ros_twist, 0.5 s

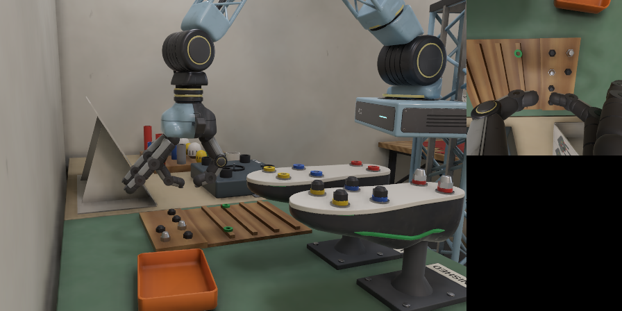R 641 341 99, 0 0 -100, 95 32 0, 18, tips 0 -22 158, 30 122 159, 0 19 160, -30 124 157. Camera 526 1162 316, 2 -98 -18, -100 -3 1

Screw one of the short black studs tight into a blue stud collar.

twist: {linear: {x: 0.054, y: -0.030, z: -0.085}, angular: {x: -0.01, y: 0.03, z: -0.82}}
gripper: {position: 0.018}
thumb: {thumb_x: 0.000, thumb_y: 0.000, thumb_z: 0.000}
index: {index_x: 0.000, index_y: 0.000, index_z: 0.000}
middle: {middle_x: 0.000, middle_y: 0.000, middle_z: 0.000}
ring: {ring_x: 0.000, ring_y: 0.000, ring_z: 0.000}
